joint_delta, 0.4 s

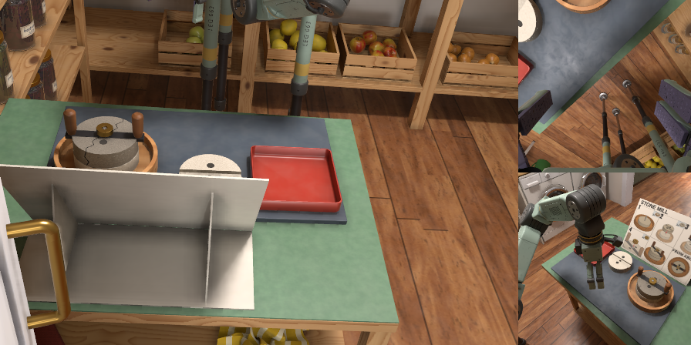R joints -39 115 51 105 53 114 -50, 555 -137 281, 1 -3 -100, -56 -83 2, 120. Torso joints 520. Camera 1773 158 886, -77 -5 -64, -14 99 10

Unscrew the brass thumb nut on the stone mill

R522497522468526503536459
